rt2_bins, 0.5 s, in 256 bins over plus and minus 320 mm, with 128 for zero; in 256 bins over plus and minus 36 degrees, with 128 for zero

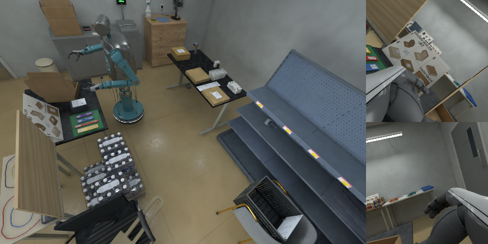R 455 -327 981, 63 66 -41, 78 -58 26, 65, tips 15 7 124, 21 86 126, 4 87 125. L 411 187 967, 69 -72 -6, -71 -70 11, 41, tips 15 -7 124, 16 -84 125, 6 -43 75. Base. Camera 312 1677 2104, -42 -46 -78, -85 50 16

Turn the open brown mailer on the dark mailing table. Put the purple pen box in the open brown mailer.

0 148 154 112 1 157 160 134 128 130 128 128 125 128 128 125 128 139 159 113 154 165 178 197 128 125 128 128 131 128 128 128 128 128 128 128
